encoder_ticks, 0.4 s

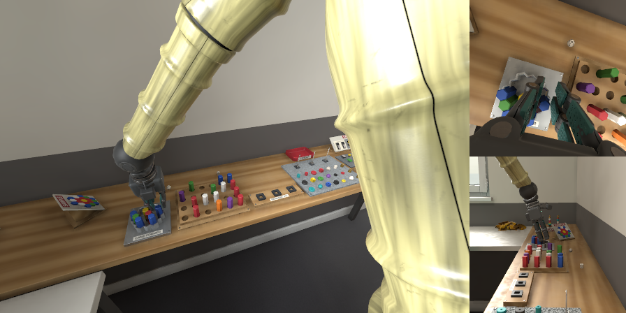R joints 151 -5 44 115 -49 -34 71, 603 158 73, 29 4 -96, 14 -99 0, 23. Torso joints 461. Camera 138 -17 511, 83 -16 -53, -19 -98 0
3761,1986,2545,3351,1494,1660,2856,23,461

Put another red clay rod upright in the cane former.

3770,2000,2556,3345,1508,1638,2839,23,461
